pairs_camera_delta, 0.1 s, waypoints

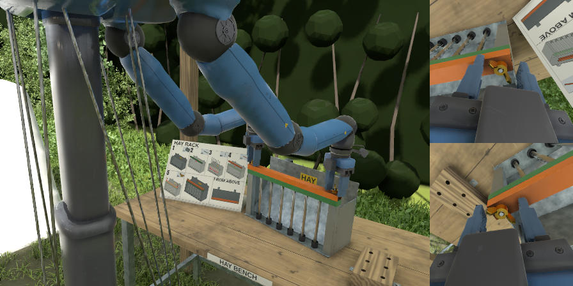R 416 162 1112, -3 96 26, -38 -25 89, 52. L 166 79 1391, -3 97 25, -30 -25 92, 52. Base. Camera 687, 3 -97 -26

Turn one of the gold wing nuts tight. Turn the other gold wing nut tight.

R: position x=+0 y=+0 z=+0 rotation rx=+0.2 ry=-7.3 rz=-1.9 grip=-40 | L: position x=+1 y=+0 z=+0 rotation rx=+0.2 ry=-7.3 rz=-1.9 grip=-40 | base forward=+0 left=+0 turn_left=+0.0
